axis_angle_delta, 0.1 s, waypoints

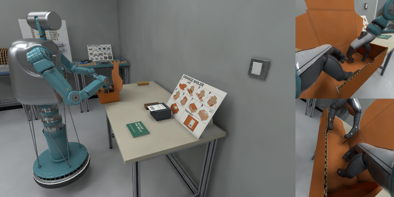R 475 -24 797, 0 0 -100, 58 82 0, 38, tips 16 23 123, 21 78 125, 4 75 125. L 440 72 845, -4 -62 -78, -95 26 -16, 45, tips 16 -17 124, 21 -77 125, 4 -77 125. Base. Camera 309 -1383 1366, 33 86 -40, 93 -36 1

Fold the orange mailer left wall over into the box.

right position: -0.2 -0.4 -0.9; rotation: -0.66 0.69 0.30 1.4; gripper: 4.2; thumb: 0.0 -0.5 0.1; index: 0.0 -0.2 0.0; middle: 0.0 0.1 0.1
left position: 0.7 1.9 2.0; rotation: 0.07 -0.86 0.51 0.1; gripper: 7.3; thumb: -0.1 1.8 0.0; index: 0.0 -1.3 0.0; middle: 0.0 -1.7 0.0
base: 0.0 0.0 0.0
